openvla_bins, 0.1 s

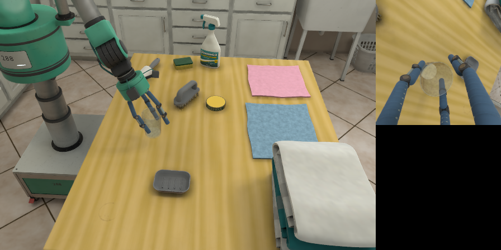R -115 -9 1116, 44 76 49, 83 -13 -54, 74. Camera 862, -1 -74 -68

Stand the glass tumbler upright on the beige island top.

128 128 128 128 128 128 115
